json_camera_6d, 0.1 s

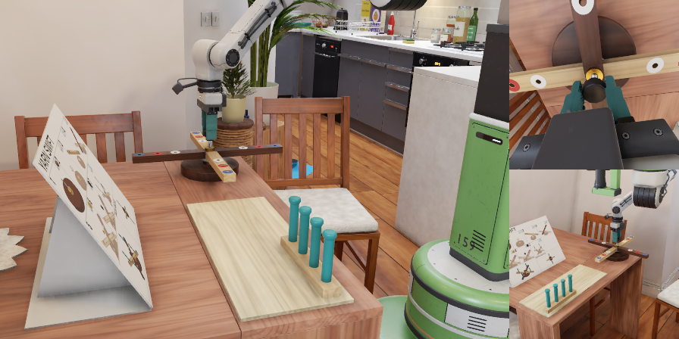R -129 -103 1434, -2 95 33, 34 31 -89, 32. Base. Camera 485, 2 -95 -32
{"arm": {"position": [-0.129, -0.103, 1.434], "rotation": [0.940, -0.089, 0.329, 0.340, 0.314, -0.886], "gripper": 0.032}, "base": [0.000, 0.000, 0.000]}

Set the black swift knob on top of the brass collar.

{"arm": {"position": [-0.129, -0.102, 1.434], "rotation": [0.931, -0.098, 0.353, 0.365, 0.311, -0.877], "gripper": 0.024}, "base": [0.000, 0.000, 0.000]}
